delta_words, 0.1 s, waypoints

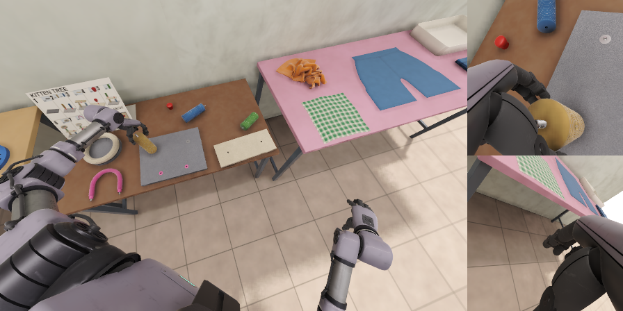R 490 711 31, 24 97 5, 43 -15 89, 96, tips 15 -12 123, 26 105 124, 5 106 125, -16 106 122, -40 102 103. L -502 726 417, -5 94 -35, -32 -35 -88, 70, tips 15 -4 124, 24 -89 125, 5 -89 125, -11 -40 66, -27 -38 59. Base. Head 28 67. Camera 1571, 0 92 40, 100 0 0

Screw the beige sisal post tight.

R right 0 tipaway 0t500500500i500500500m500500500r500500500l500500500 L right 1 ccw 39t500500500i500499500m500500500r500500500l500500498 B500500500
